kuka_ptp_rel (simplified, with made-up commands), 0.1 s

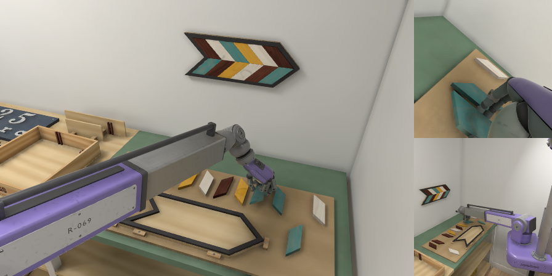R joints 36 79 295 -38 -71 83, 647 -557 51, 0 0 -100, -32 -95 0, 32, tips 15 23 121, 23 69 123, 6 69 122, -8 29 71, -16 30 61. Torso joints 697. Base. Camera -190 -374 775, 85 1 -53, 2 -100 2

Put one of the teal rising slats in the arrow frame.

PTP_REL {A1 -0.06, A2 0.07, A3 -14.2, A4 -0.08, A5 -2.46, A6 3.25}
GRIP(16.7)
SET_thumb({thumb_x -0.1, thumb_y -2.6, thumb_z 1.1})
SET_index({index_x 0.1, index_y 1.9, index_z 0.5})
SET_middle({middle_x 0.3, middle_y 1.0, middle_z 0.6})
SET_ring({ring_x 0.0, ring_y -0.3, ring_z -1.1})
SET_little({little_x -0.3, little_y 0.0, little_z -1.0})
